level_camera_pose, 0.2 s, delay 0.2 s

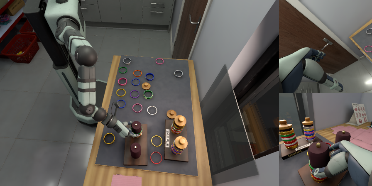R -18 801 316, 70 66 29, 40 -2 -92, 36, tips 14 6 105, 13 72 105, 5 37 53, -8 37 46. L -2 461 1049, 0 100 0, -98 0 -18, 81, tips 13 10 103, 18 -89 104, 3 -89 105, -11 -90 102. Base. Camera 893, 1 83 56, 100 -1 0
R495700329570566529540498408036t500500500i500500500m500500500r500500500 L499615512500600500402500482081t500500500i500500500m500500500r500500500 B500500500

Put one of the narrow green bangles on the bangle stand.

R495702329570566529540498408021t500513500i501488499
